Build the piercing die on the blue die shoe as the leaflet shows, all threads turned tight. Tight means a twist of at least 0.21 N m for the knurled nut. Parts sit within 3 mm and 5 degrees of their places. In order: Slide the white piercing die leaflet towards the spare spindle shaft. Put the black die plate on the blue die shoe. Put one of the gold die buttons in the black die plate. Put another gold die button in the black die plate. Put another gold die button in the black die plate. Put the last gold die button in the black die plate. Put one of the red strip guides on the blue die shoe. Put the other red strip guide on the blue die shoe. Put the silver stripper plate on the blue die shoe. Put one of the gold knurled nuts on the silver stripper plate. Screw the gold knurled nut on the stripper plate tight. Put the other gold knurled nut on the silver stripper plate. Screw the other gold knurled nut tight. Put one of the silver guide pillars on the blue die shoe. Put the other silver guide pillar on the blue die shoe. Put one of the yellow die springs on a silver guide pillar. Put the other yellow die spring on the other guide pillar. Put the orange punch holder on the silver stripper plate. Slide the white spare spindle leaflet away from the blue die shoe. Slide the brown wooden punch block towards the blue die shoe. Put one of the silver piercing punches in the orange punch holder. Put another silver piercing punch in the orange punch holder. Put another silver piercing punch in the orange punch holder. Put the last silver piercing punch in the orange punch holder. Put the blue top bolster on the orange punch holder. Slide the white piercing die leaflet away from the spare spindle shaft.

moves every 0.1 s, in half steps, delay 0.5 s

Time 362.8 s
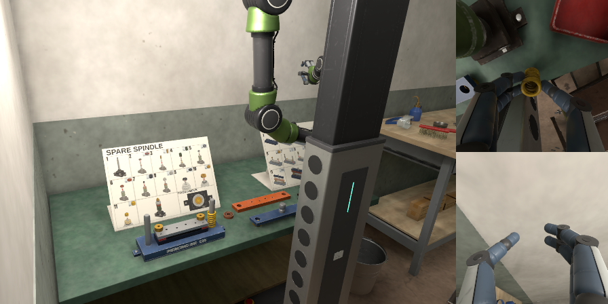C521 R602552681479496598501400496040t500471645i512528646m488528646e629569547 L623660554502600500600498499023t500521645i512480647m488481646e533572519

L499420611510478461500
L481424612511478465500
L468426611512478469500
L456428610511478473500
L447430605512478477500
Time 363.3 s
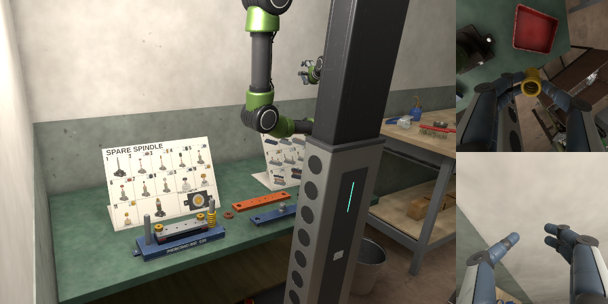C521 R602552681479496598501400496040t500471645i512528646m488528646e629569547 L634640566534594500594466501022t500521645i512481647m488481647e530572518

L435430600510478481500
L426432595511480483500
L417434589510482488500
L407438583510482490500
L399440575509484494500
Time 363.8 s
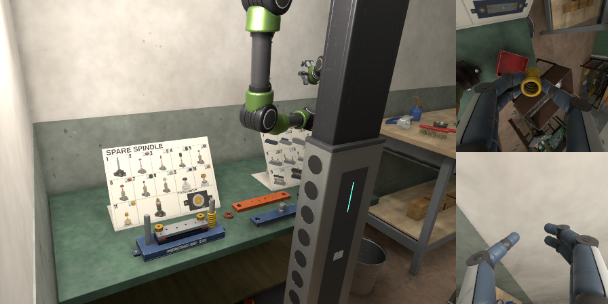C521 R602552681479496598501400496040t500471645i512528646m488528646e629569547 L632624590556582513582443511022t500521645i512481647m488481647e529572518

L394444569509484496500
L388448561510484500500
L383452555509484504500
L377456547508484507500
L374460541508484509500
